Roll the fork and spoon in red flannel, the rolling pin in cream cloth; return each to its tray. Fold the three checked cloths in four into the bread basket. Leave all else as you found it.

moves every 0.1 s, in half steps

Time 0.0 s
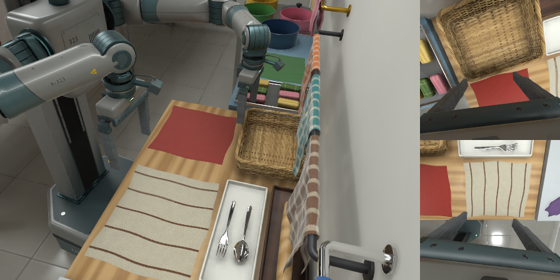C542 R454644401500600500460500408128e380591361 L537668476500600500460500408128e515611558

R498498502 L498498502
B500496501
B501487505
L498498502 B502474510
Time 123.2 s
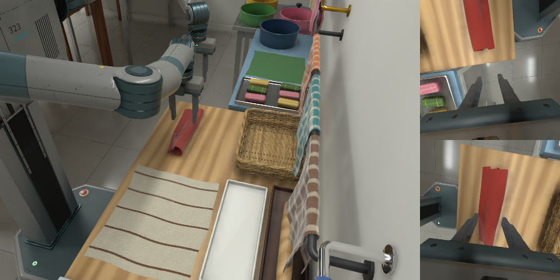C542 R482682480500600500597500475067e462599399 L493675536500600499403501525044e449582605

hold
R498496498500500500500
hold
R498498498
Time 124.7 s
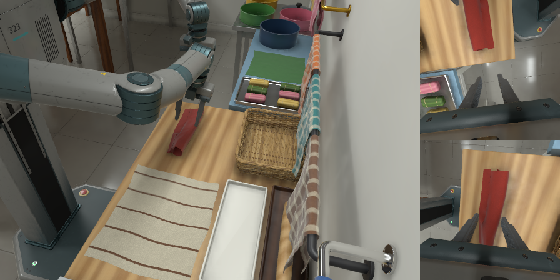C542 R485686481480598505595521476064e461605402 L493675537501600499403501525044e449582606

R502526504505500516500
R498526502e496518518
R498528500
R498528500
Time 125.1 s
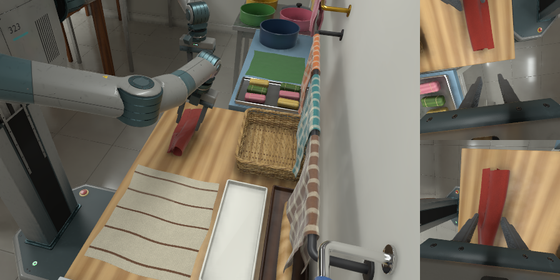C542 R485690482475597506594526476064e460609405 L493675537501600499403501525044e449582606

R498526500
R496522500
R496516500
hold
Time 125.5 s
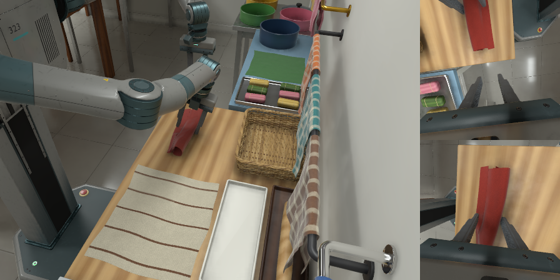C542 R485695482475597506594526476064e460612405 L493675537501600499403501525044e449582606

R498502498
hold
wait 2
R498498500500500500497
R496500500
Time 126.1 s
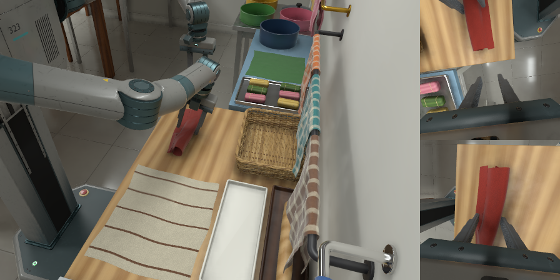C542 R485695482475597506594525476061e460612405 L493675537501600499403501525044e449582606

R496500500500500500497
hold
R496500500500500500497
hold
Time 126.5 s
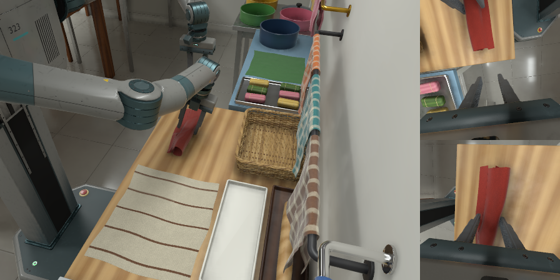C542 R485695482475597506594526476055e460612406 L493675537501600499403501525044e449582606

R496500500500500500497
hold
R496498498502500500497
hold
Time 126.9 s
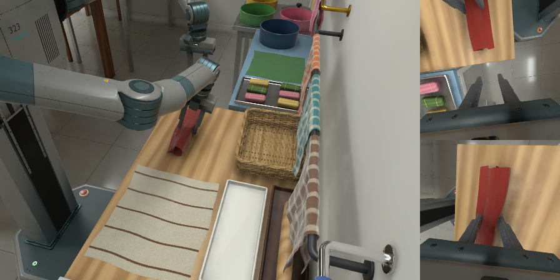C542 R484696482475597506594526476049e459612406 L493675537501600499403501525044e449582606

R496498498500500500497
hold
R498498500500500500497
R498498500
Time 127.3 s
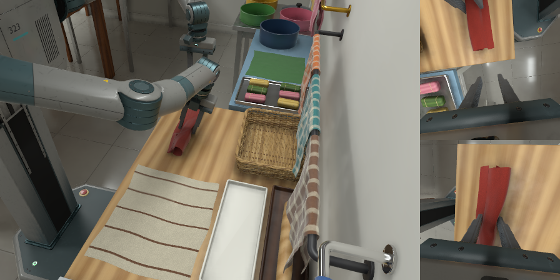C542 R484696482475597507593526476043e459612406 L493675537501600499403501525044e449582606

R496500500500500498497
hold
R494500497500500500497
R496500500
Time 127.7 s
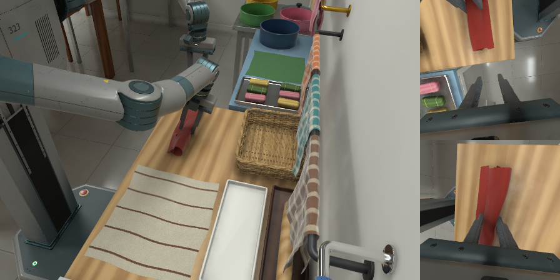C542 R484696482475597507594526476037e459613405 L493675537501600499403501525044e449582606

R496500500500500500497
R496500500
R496498498500500500497
hold
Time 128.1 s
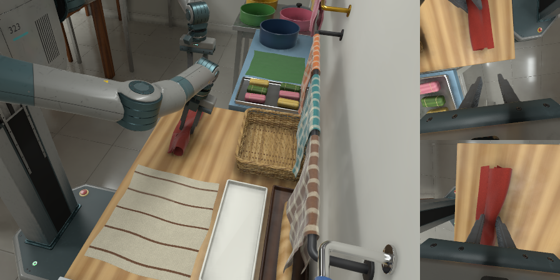C542 R484696483475597506594526476031e459613405 L493675537501600499403501525044e449582606

R498498498500500500497
hold
R498498500500500500497
hold
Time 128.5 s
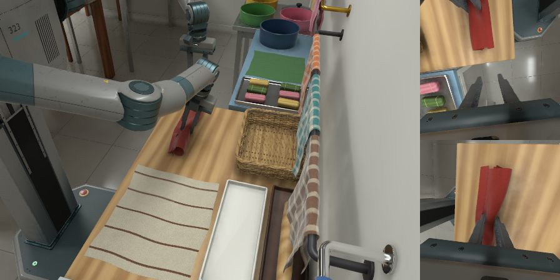C542 R484696482475597506594526476025e459613405 L493675537501600499403501525044e449582606

R496498500500500500497
hold
R496498498500500498497
hold
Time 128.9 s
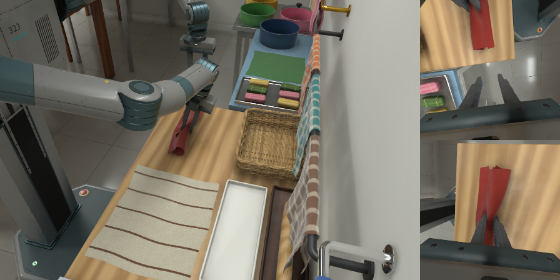C542 R484696483475597506594525476019e459613406 L493675537501600499403501525044e449582606

hold
hold
R498498500500500500497
hold
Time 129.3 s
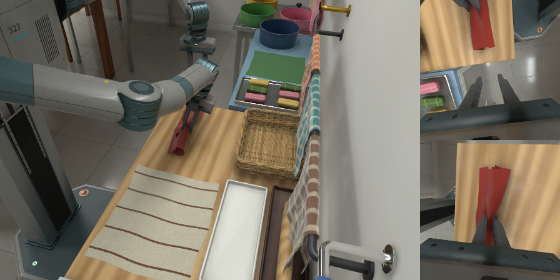C542 R484696482476597506594525476016e459613405 L493675537501600499403501525044e449582606

R498498500500500500497
hold
R496498498502500500497
hold
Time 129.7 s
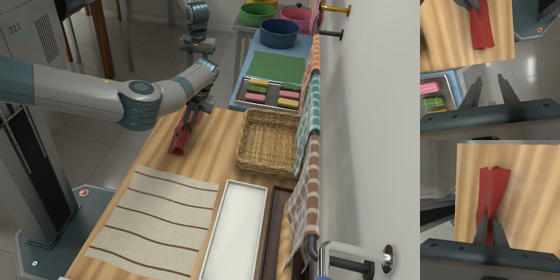C542 R484696483475597507594525476013e459613405 L493675537501600499403501525044e449582606

hold
R498498500
R498498500500500500497
hold
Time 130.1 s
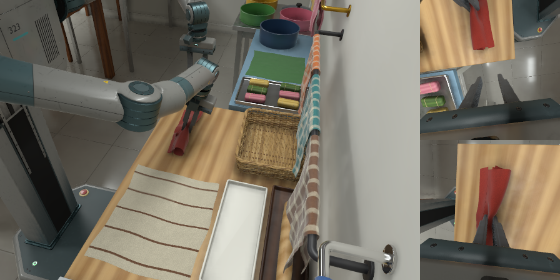C542 R484696483475597507594526476013e459613405 L493675537501600499403501525044e449582606

R498498498500500500497
hold
hold
hold
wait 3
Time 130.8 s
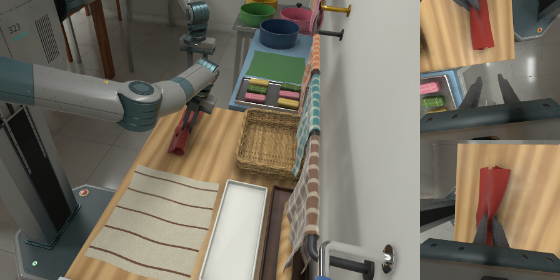C542 R484696482475597507594526476013e459613405 L493675537501600499403501525044e449582606

R496492498498500498500
R496486498
R498480498498500496500
R498474496499500494497
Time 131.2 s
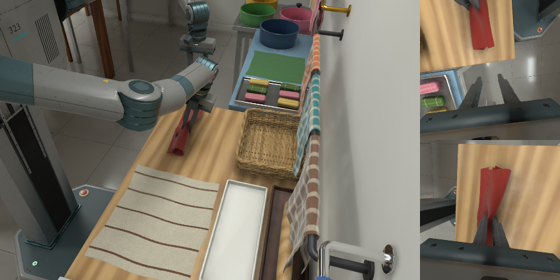C542 R484695482476597506594525476013e460612405 L493675537501600499403501525044e449582606

R498470496499500492500
R498468496499500492500
R498470496499500492497e505476492
R498472496499500494500e505472494
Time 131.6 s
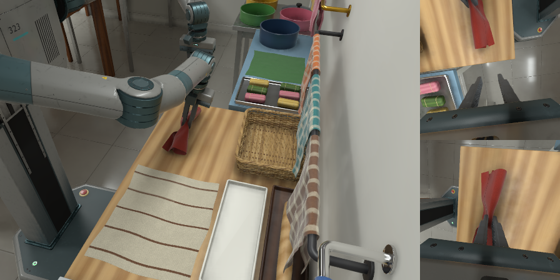C542 R484690482481598505595520475011e460608402 L493675537501600499403501525044e449582606

R498476496498500496500e504480500
R498480496
R498488498500500498500
R498492498500500498500
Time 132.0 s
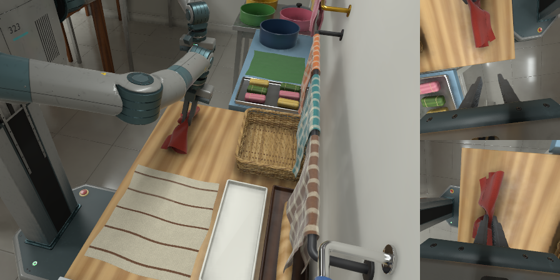C542 R484687481483598505595518475011e461605402 L493675537501600499403501525044e449582606

hold
hold
hold
hold
